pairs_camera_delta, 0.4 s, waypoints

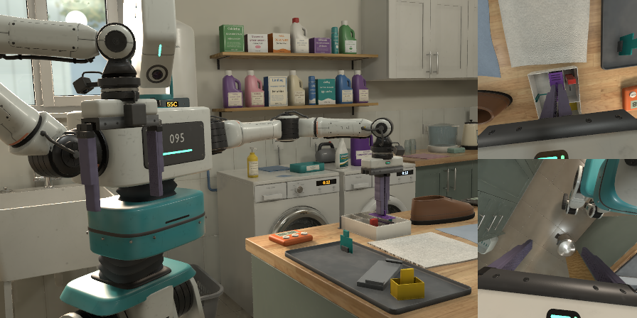R -194 64 803, 4 99 11, 59 -11 80, 128. L 448 160 1452, 3 99 11, -90 7 -42, 5. Base. Camera 1279, -4 -99 -11

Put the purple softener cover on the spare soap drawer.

R: position x=-1 y=+0 z=+0 | L: position x=+0 y=+3 z=+0 rotation rx=+0.0 ry=+0.1 rz=-0.5 grip=-4 | base forward=+0 left=+0 turn_left=+0.0
